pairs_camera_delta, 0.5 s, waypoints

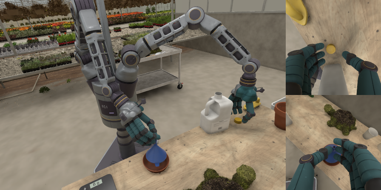R 53 226 853, 67 74 -9, -44 29 -85, 10, tips 0 -18 231, 37 12 232, 0 20 235, -37 12 232. L 662 137 1095, 10 88 47, 9 47 -88, 70, tips 0 51 232, 37 -48 234, 0 -48 234, -37 -48 234. Camera 784, -10 -87 -49

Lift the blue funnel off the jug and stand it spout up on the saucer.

R: position x=+2 y=+8 z=+5 rotation rx=-1.3 ry=-0.2 rz=+0.8 grip=-10 thumb thumb_x=+0 thumb_y=+5 thumb_z=-2 index index_x=+0 index_y=+0 index_z=+0 middle middle_x=+0 middle_y=-11 middle_z=-4 ring ring_x=+0 ring_y=+0 ring_z=+0 | L: position x=+0 y=+0 z=+0 grip=+1 thumb thumb_x=+0 thumb_y=+0 thumb_z=+0 index index_x=+0 index_y=+0 index_z=+0 middle middle_x=+0 middle_y=+0 middle_z=+0 ring ring_x=+0 ring_y=+0 ring_z=+0
